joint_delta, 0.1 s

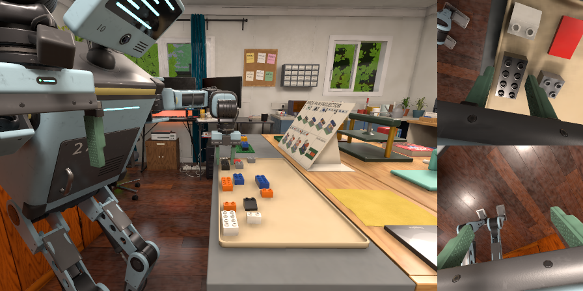R joints 150 65 -95 122 -69 101 -121, 404 -299 1002, -1 0 -100, 0 -100 0, 110. L joints 128 72 -102 132 88 -84 -4, 385 310 832, -1 0 -100, 90 44 -1, 45. Torso joints 334. Base. Camera 689 -438 1097, -39 89 -24, 91 41 1

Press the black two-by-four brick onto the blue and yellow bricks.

L497500499500496503500500
